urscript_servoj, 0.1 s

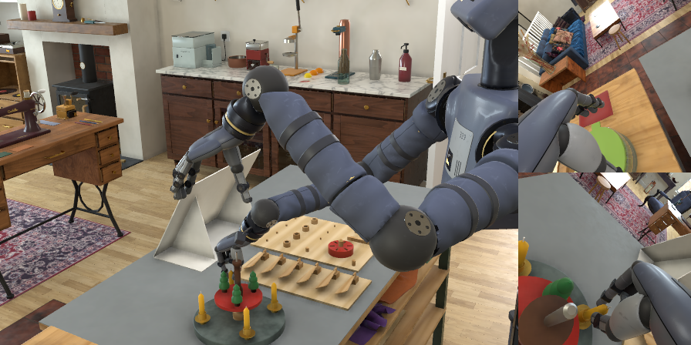R joints 36 25 -46 75 8 -70 65, 629 -241 94, 0 -2 -100, 89 -45 0, 2, tips 17 33 124, 17 56 126, 6 45 63, -10 43 56, -22 42 51. L joints 80 41 -46 91 68 -93 19, 610 225 521, 0 0 -100, -94 34 0, 96, tips 15 12 123, 21 -106 124, 4 -106 125, -13 -107 122, -28 -104 102. Torso joints 907. Base. Camera 511 1235 930, 2 -94 -35, -100 -1 -3
servoj([0.6233, 0.4433, -0.8109, 1.3061, 0.1366, -1.2175, 1.1260]) # right
rq_move(249) # right
set_thumb([0.017, 0.033, 0.124]) # right
set_index([0.017, 0.056, 0.126]) # right
set_middle([0.006, 0.045, 0.063]) # right
set_ring([-0.010, 0.043, 0.056]) # right
set_little([-0.022, 0.042, 0.051]) # right
servoj([1.4038, 0.7218, -0.7959, 1.5887, 1.1807, -1.6251, 0.3275]) # left
rq_move(0) # left
set_thumb([0.015, 0.012, 0.123]) # left
set_index([0.021, -0.106, 0.124]) # left
set_middle([0.004, -0.106, 0.125]) # left
set_ring([-0.013, -0.107, 0.122]) # left
set_little([-0.028, -0.104, 0.102]) # left
set_torso([0.907])
set_base([0.000, 0.000, 0.0000])

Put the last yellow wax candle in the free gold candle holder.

servoj([0.6240, 0.4438, -0.8102, 1.3086, 0.1375, -1.2204, 1.1253]) # right
rq_move(254) # right
set_thumb([0.017, 0.035, 0.124]) # right
set_index([0.017, 0.055, 0.126]) # right
set_middle([0.006, 0.045, 0.062]) # right
set_ring([-0.010, 0.043, 0.055]) # right
set_little([-0.021, 0.042, 0.051]) # right
